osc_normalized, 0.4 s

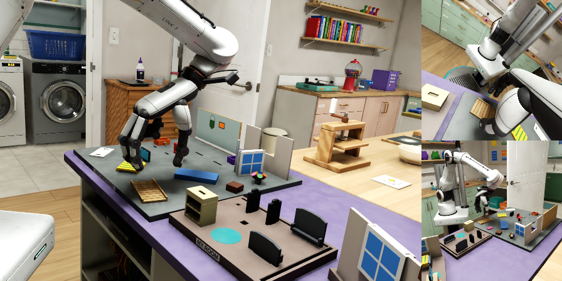R 370 300 106, 0 -2 -100, -89 -45 1, 74, tips 21 19 176, 34 114 178, 9 114 178, -14 57 94, -31 55 85. Base. Camera 473 -488 378, 2 97 -26, 100 1 10

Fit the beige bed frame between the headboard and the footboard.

[-0.113, 0.117, -0.229, 0.002, -0.007, -0.035, -0.08, 0.000, 0.000, 0.000, 0.000, 0.000, 0.000, 0.000, 0.000, 0.000, 0.000, 0.000, 0.000, 0.000, 0.000, 0.000, 0.000, 0.000, 0.000]
